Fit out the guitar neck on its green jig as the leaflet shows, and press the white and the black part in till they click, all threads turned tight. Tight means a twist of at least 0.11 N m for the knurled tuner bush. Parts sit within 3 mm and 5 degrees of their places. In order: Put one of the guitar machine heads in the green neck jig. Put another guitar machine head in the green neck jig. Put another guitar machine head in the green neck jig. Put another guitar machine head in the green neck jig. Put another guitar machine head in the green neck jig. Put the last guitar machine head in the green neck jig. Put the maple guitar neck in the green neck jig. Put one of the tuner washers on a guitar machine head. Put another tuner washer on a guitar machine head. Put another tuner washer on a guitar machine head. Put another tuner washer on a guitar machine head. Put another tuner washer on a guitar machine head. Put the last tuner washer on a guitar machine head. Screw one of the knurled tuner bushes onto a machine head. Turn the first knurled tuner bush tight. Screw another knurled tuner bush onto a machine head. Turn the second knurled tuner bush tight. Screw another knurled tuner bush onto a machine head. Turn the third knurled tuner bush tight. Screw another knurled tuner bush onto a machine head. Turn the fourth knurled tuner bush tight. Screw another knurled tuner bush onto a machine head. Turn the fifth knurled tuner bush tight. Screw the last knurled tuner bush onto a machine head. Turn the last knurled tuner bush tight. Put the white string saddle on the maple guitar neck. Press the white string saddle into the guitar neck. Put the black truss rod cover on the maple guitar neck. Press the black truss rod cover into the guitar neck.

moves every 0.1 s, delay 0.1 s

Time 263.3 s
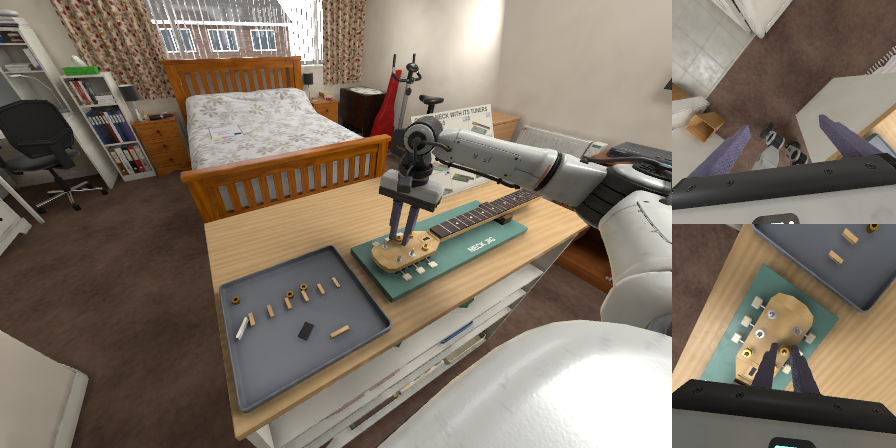C539 R543602363500600500409500542024e602542317 L384568264500600500518500598128e378516191

R500500500500442500500
R500500500500441500500
R500500500500445500476
R500500500501461500500
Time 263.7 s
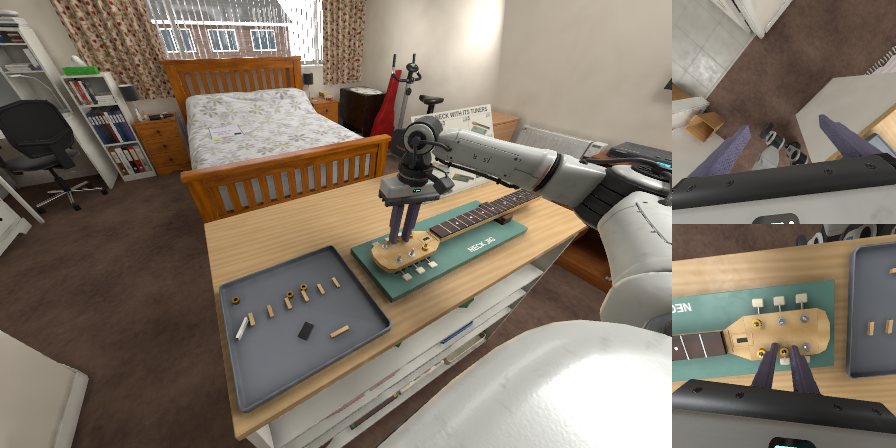C539 R543602363499600500410499457024e602543317 L384568264500600500518500598128e378516191

R500500500501479500500
R500500500500492499500
hold
R500500500500500500500
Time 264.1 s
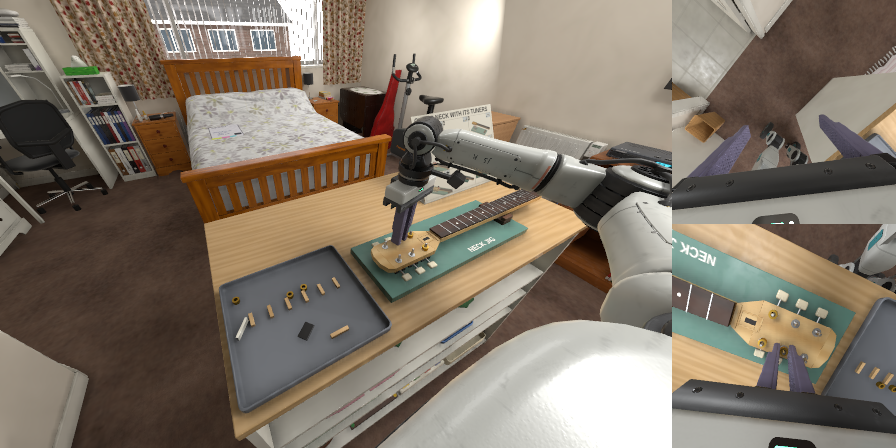C539 R543602363500600500426500433014e602543318 L384568264500600500518500598128e378516191

hold
hold
hold
R500500500500525500500
